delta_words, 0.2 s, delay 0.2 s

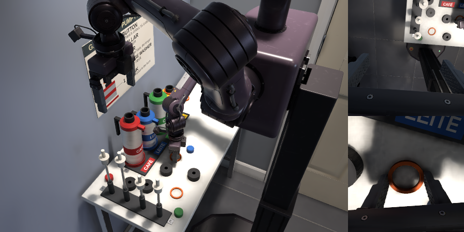R 7 1097 945, 0 100 1, 14 0 99, 53. L -141 477 611, 0 100 0, 47 0 88, 110. Base. Camera 1111, 0 67 74, 100 0 0

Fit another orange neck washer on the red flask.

R left 3 up 46 cw 1 close 6 L right 0 B500500500
